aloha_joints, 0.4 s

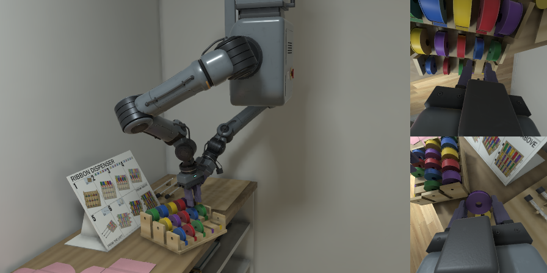R joints -4 60 -44 106 -21 -1 29, 340 -203 123, 36 65 -67, 88 -48 0, 57. L joints 63 18 -111 107 -61 -28 146, 258 16 130, -7 -13 -99, -46 -87 15, 30. Torso joints 761. Base. Camera -230 1409 677, 29 -94 -20, -96 -29 -3
[1.108, 0.307, -1.937, 1.860, -1.056, -0.480, 2.540, 0.32, -0.077, 1.050, -0.768, 1.854, -0.358, -0.021, 0.510, 0.61, 0.761, 0.000, 0.000, 0.000]

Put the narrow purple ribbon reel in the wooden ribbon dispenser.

[1.115, 0.228, -1.822, 1.682, -0.978, -0.256, 2.405, 0.32, -0.179, 1.033, -0.766, 1.848, -0.211, 0.153, 0.440, 0.50, 0.761, 0.000, 0.000, 0.000]
